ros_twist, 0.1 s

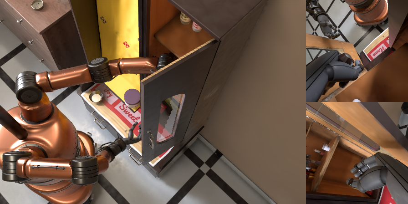R 513 57 914, 28 96 8, 86 -21 -46, 13, tips 12 27 104, 18 52 105, 3 52 105, -11 53 103. L 637 225 995, 37 38 -85, 48 70 53, 0, tips 27 -55 87, 19 -33 58, 4 -30 57, -6 -24 60. Camera 537 -463 2425, 3 39 -92, 100 -1 3

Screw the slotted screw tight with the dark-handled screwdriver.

right_twist: {linear: {x: 0.000, y: 0.000, z: 0.000}, angular: {x: 0.00, y: 0.00, z: 0.00}}
right_gripper: {position: 0.013}
right_thumb: {thumb_x: 0.000, thumb_y: 0.000, thumb_z: 0.000}
right_index: {index_x: 0.000, index_y: 0.000, index_z: 0.000}
right_middle: {middle_x: 0.000, middle_y: 0.000, middle_z: 0.000}
right_ring: {ring_x: 0.000, ring_y: 0.000, ring_z: 0.000}
left_twist: {linear: {x: 0.007, y: 0.000, z: 0.000}, angular: {x: 0.00, y: 0.00, z: 0.00}}
left_gripper: {position: 0.000}
left_thumb: {thumb_x: 0.000, thumb_y: 0.000, thumb_z: 0.000}
left_index: {index_x: 0.000, index_y: 0.000, index_z: 0.000}
left_middle: {middle_x: 0.000, middle_y: 0.000, middle_z: 0.000}
left_ring: {ring_x: 0.000, ring_y: 0.000, ring_z: 0.000}
